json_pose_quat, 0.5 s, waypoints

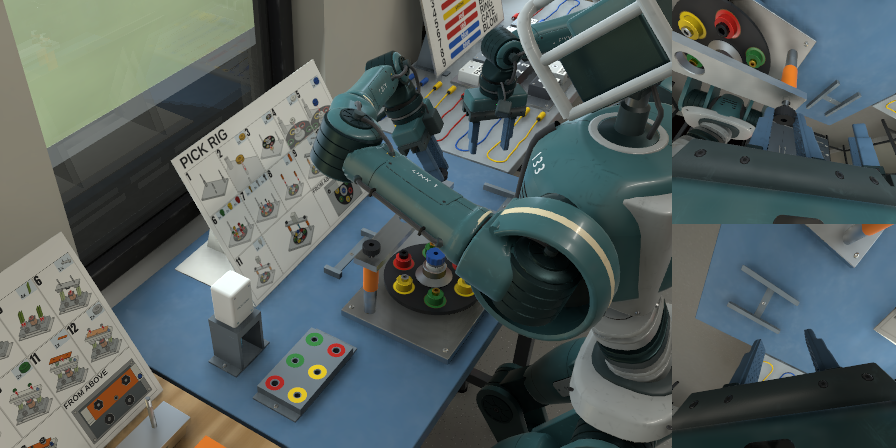R 331 -292 939, 1 0 -100, 70 71 0, 56. L 352 -116 973, -48 -13 -87, 27 -96 0, 28. Base. Camera -139 934 1780, 44 -64 -63, -83 -56 -1
{"right": {"position": [0.331, -0.292, 0.939], "rotation": [0.003, 0.379, 0.925, -0.001], "gripper": 0.056}, "left": {"position": [0.352, -0.116, 0.973], "rotation": [0.036, 0.958, 0.130, -0.255], "gripper": 0.028}, "base": [0.000, 0.000, 0.000]}

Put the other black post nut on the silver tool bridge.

{"right": {"position": [0.332, -0.292, 0.938]}, "left": {"position": [0.352, -0.116, 0.966], "rotation": [0.033, 0.958, 0.126, -0.255], "gripper": 0.041}}
